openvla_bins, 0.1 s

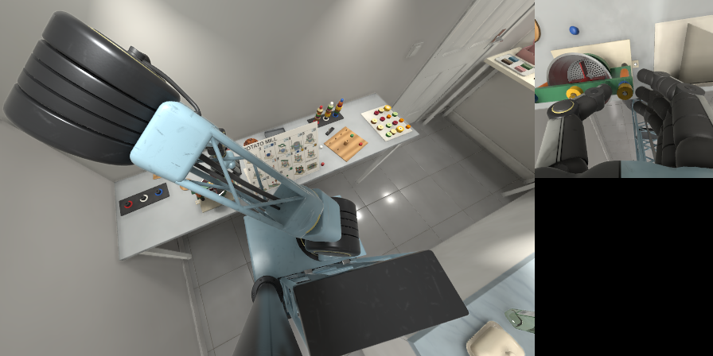R -202 -21 909, 0 45 89, 97 -21 11, 38, tips 0 -32 176, 30 29 178, 0 30 178, -30 29 178. Base. Camera 983, 0 -45 -89

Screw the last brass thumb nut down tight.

129 128 128 128 111 95 63 128 128 128 128 128 128 128 128 128 128 128 128 128 128 128
